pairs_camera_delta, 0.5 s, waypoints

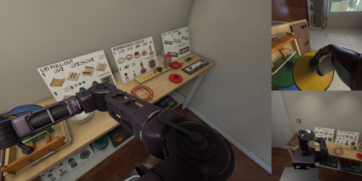R -478 161 397, -44 1 90, -81 42 -40, 23, tips 12 20 104, 20 57 105, 5 54 105, -8 36 47, -18 35 43. Base. Head -46 46. Camera 637, 0 -70 -72

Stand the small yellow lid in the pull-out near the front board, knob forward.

position x=+3 y=-2 z=+1 rotation rx=+0.0 ry=-0.1 rz=+0.1 grip=-15 thumb thumb_x=+4 thumb_y=+26 thumb_z=-9 index index_x=-3 index_y=-17 index_z=-6 middle middle_x=+0 middle_y=-9 middle_z=-4 ring ring_x=+0 ring_y=-1 ring_z=+1 little little_x=+1 little_y=-1 little_z=+0 | base forward=+0 left=-1 turn_left=+0.0 | head pan=+0.0 tilt=+0.1
